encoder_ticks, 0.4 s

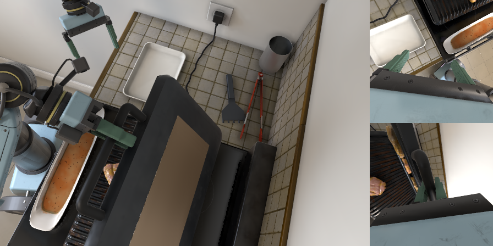R joints 64 34 -50 115 16 -101 -28, 569 -210 370, 85 -23 -48, 46 -13 88, 18. L joints 105 49 -125 122 72 -36 27, 424 130 171, 30 -43 -85, -81 -59 1, 106. Torso joints 451. Camera 646 -389 883, 6 40 -92, 100 4 8
2775,2434,1474,3361,2228,901,1728,18,3243,2602,630,3438,2862,1644,2355,106,451

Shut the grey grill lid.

2755,2435,1473,3400,2240,863,1745,1,3243,2602,630,3440,2860,1643,2357,106,450
